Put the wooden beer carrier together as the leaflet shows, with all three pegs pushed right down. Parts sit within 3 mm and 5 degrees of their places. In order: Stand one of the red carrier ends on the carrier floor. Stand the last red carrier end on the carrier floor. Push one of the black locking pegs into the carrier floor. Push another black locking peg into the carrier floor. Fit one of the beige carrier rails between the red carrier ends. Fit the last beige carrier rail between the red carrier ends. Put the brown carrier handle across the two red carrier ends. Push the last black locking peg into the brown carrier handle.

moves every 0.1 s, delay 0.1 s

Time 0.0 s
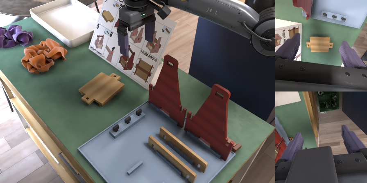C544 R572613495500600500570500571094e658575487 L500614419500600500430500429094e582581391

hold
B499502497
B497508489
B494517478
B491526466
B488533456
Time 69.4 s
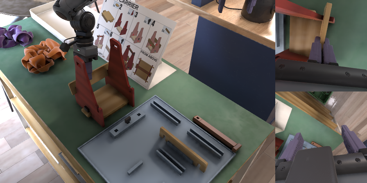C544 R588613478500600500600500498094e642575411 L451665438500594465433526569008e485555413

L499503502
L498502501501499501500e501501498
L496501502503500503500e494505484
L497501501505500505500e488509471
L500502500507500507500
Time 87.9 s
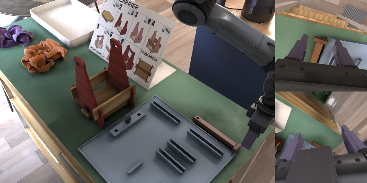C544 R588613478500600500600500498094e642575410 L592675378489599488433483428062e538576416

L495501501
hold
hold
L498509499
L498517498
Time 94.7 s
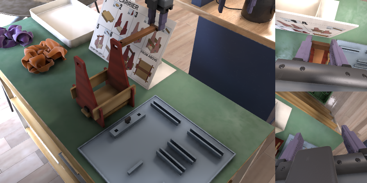C544 R588613478500600500600500498094e642575410 L516629477495600504570506429043e476528424

L493499494
L492500492
L491500491
L491500491
L491500493
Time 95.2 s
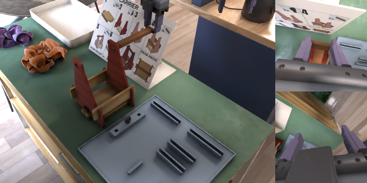C544 R588613478500600500600500498094e642575410 L512629473495600504570506429043e473527420

L494500495
hold
hold
hold
L491500492
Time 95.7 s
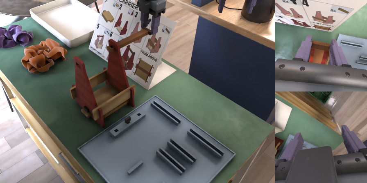C544 R588613478500600500600500498094e642575410 L510629470495600504570506429043e471526418

L481500483
L475500478
L476500478
L477500478
L477500479
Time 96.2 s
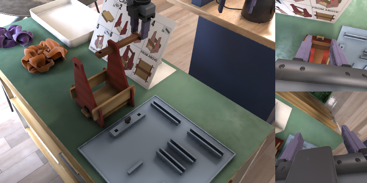C544 R588613478500600500600500498094e642575410 L500629460495600504570506429043e464523409

L477500480
L480500481
L488500489
hold
hold
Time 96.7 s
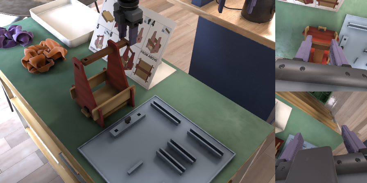C544 R588613478500600500600500498094e642575410 L490629451496600504570506429043e459518398

hold
L497500497
L494500494501500501500
L492500492
L491500492
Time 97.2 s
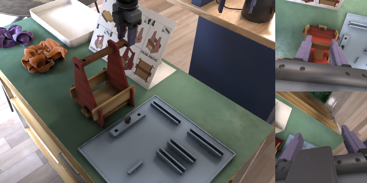C544 R588613478500600500600500498094e642575410 L489629450494600505570507429043e459517397

L491500492
L490500491
L490500490
L490500491
L492501493
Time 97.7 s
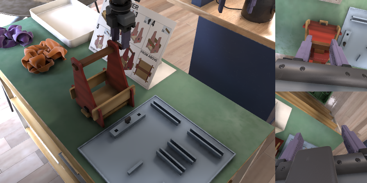C544 R588613478500600500600500498094e642575410 L484629445495600505570507429043e457515392

L494501495
hold
L500501500
L503501503
L506501505
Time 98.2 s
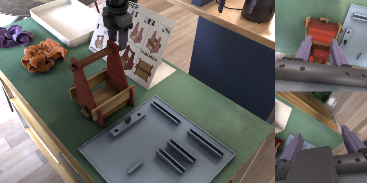C544 R588613478500600500600500498094e642575410 L482629444495600505570507429043e456513390

hold
L502500502
hold
hold
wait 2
L500501500500500501517
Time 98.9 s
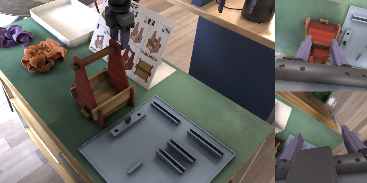C544 R588613478500600500600500498094e642575410 L484629445495600505570507429043e457514391

hold
L500501500500500500500
hold
hold
hold
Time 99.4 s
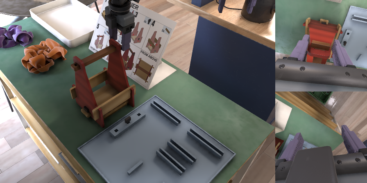C544 R588613478500600500600500498094e642575410 L484629445494600505570507429060e457515391

hold
hold
L502485501
L504470501500499500490
L504469496500493500500
L506476489500485501480
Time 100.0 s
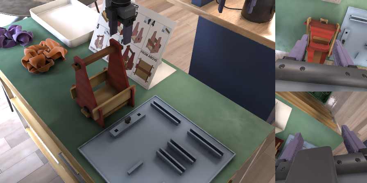C544 R588613478500600500600500498094e642575410 L485621445494600505571508430060e456512389

L506485482500480501500
L507493477500477501500
L507504470500476501500
L508515464500476500500
L506523462500476499500
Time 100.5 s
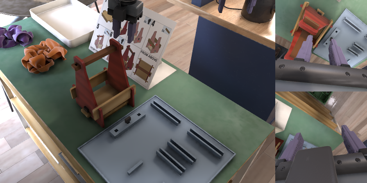C544 R588613478500600500600500498094e642575410 L489617433491600502593509464040e455508384

L505528462501476499500
L504532464501476499500
L503534467501476499500
L502537471501476498500
L502539474501476498500
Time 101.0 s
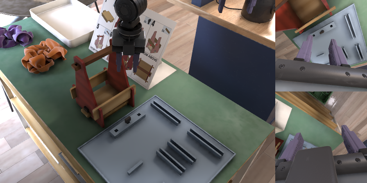C544 R588613478500600500600500498094e642575410 L492634413492600500599508510040e455510381

L502541478501476498500
L502543481502476497500e506522512
L503546483502476497500
L504546486501477497500
L506543486500480497500
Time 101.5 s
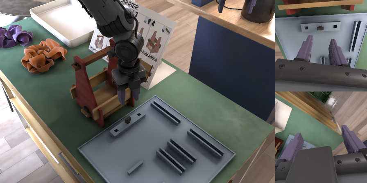C544 R588613478500600500600500498094e642575410 L493658402497600499584503554040e457521387

L505535490501484498500
L503520494501490499500
L501506498
hold
hold
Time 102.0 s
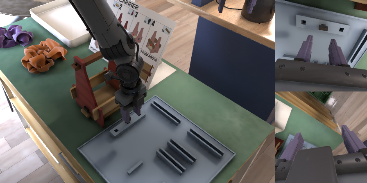C544 R588613478500600500600500498094e642575410 L495671398500600500571500570040e461533390

L499507502
L497514503
L498516503
L498515503
L499514502
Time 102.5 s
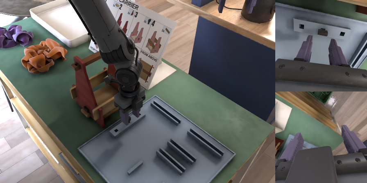C544 R588613478500600500600500498094e642575410 L494677399500600500571500570040e463536391

L499513502
L499508501
hold
hold
L500499500500500500460
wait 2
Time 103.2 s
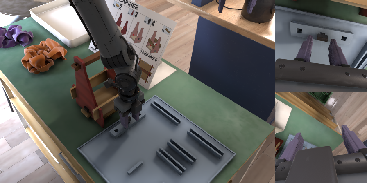C544 R588613478500600500600500498094e642575410 L494681400500600500571500570040e466541392

hold
hold
hold
hold
hold
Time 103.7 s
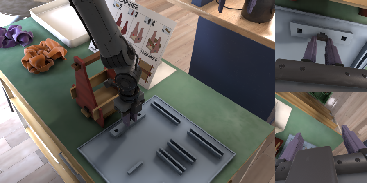C544 R588613478500600500600500498094e642575410 L494681400500600500571500570022e466540392

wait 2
L500494500
L500488500
L499485500
L500486500
L500492500
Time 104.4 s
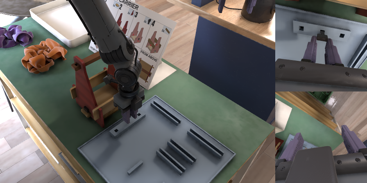C544 R588613478500600500600500498094e642575410 L494676400500600500571500570022e464537391

hold
hold
hold
L493485497499509500500
L486470494499517501500
L479462493500521501500
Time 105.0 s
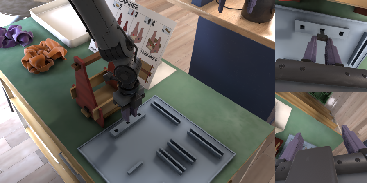C544 R588613478500600500600500498094e642575410 L493672399500600499575500566022e462533390

L479460494500523500500
L478459496499523501500
L477459498499523501500
L476460499499524500500
L474461499499524500500
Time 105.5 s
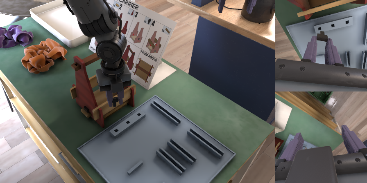C544 R588613478500600500600500498094e642575410 L481650396498600499596503529022e455512378

L474462501499524500500
L473463501499524500500e502470474
L472464502499524500500e504471473
L472466503499524500500e505475477
L474470506499524499500
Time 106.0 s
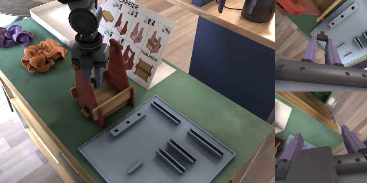C544 R588613478500600500600500498094e642576411 L467629396497600499599503483022e455493364

L475475510500523499500
L476482516500523499500
L478488522500523498500
L481495527500521498500
L485500528500518499500
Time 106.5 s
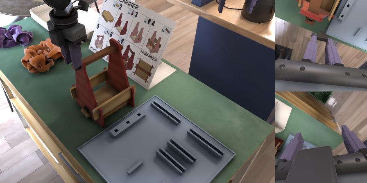C544 R588613478500600500600500498094e642575411 L453616403499600499581501442022e457485360

L492502518500511500500
hold
L499500500501500500500
hold
hold
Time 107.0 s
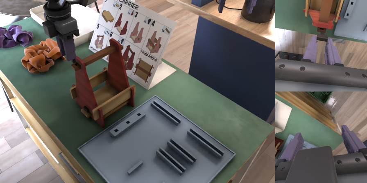C544 R588613478500600500600500498094e642575411 L448616410500600500570500428022e456489364

hold
L501502501
L502504503
L503505503
L502505502
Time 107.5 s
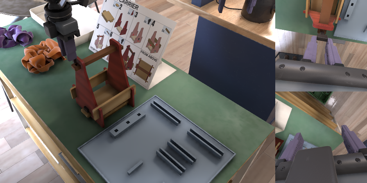C544 R588613478500600500600500498094e642575411 L449617411500600500570500428022e456489364

L502505501
L502505501
L501505501
L500506500
L499506499
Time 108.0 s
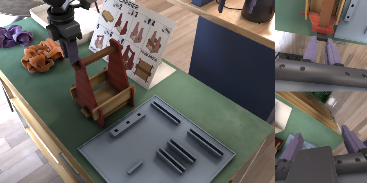C544 R588613478500600500600500498094e642575411 L450620412500600500570500428022e455491366

L500506500
L500506500
L500505500
L500505500
L500506500
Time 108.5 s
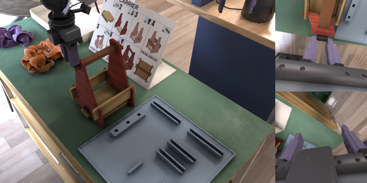C544 R588613478500600500600500498094e642575411 L450623412500600500570500428022e455493368

L500505500
hold
hold
L500501500500500500540
L500501500500500500540
L500501500500500500540
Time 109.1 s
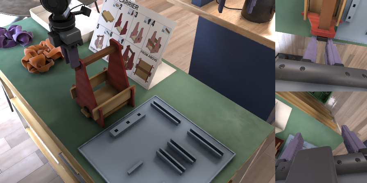C544 R588613478500600500600500498094e642575411 L450625412500600500570500428022e455494368

L500501500500500500540
L500500500500500500537
hold
hold
hold
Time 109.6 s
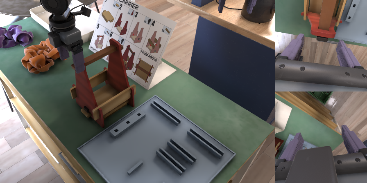C544 R588613478500600500600500498094e642575411 L450625412500600500570500428078e455494368

L500500501500497500500
L503500503500486500500
L506499506500473500500
L508499507500462500500
L508500507499454500500
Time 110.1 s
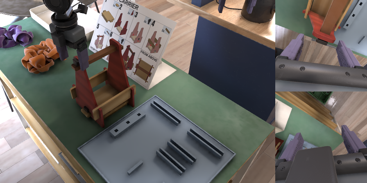C544 R588613478500600500600500498094e642575411 L451625414500600500588500452078e454495369

L505500504499451500500
L501500502500450500500
L500500500500450500500e499503495
L500500500500453500500
L500500501500462500500
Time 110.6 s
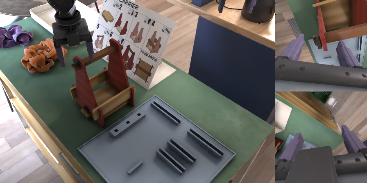C544 R588613478500600500600500498094e642575410 L453625415500600500591500542078e454497369

L500501498500473500460
L500500499500485500460
L500500500500495500460
hold
L500500500500501500460
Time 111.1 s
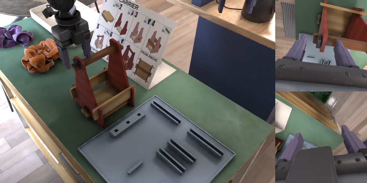C544 R588613478500600500600500498094e642574410 L453625415500600500571500570058e454497368

L500500500500501500466
hold
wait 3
L500500500500500500518
hold
hold
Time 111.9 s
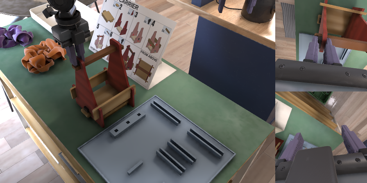C544 R588613478500600500600500498094e642574410 L453625415500600500572500570017e454497368

hold
hold
hold
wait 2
L498485499500500500506
L496470497500500500519
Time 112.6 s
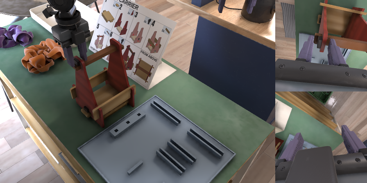C544 R588613478500600500600500498094e642574410 L453625415500600500572500570035e454497368

L489466490
L484469484499500500534
L481473482
L483477485500500500500
L490487490
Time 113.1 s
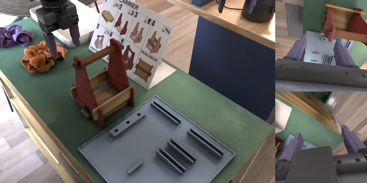C544 R588613478500600500600500498094e642574410 L447609409500600500572500570069e457487357

hold
hold
hold
hold
hold
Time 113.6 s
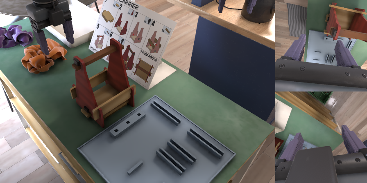C544 R588613478500600500600500498094e642574410 L444605406500600500572500570069e458484355

hold
hold
hold
hold
hold
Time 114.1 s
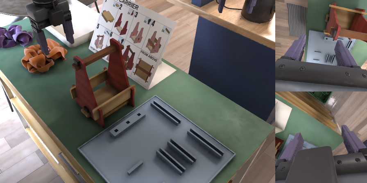C544 R588613478500600500600500498094e642574410 L444605406500600500572500570069e458484355

done
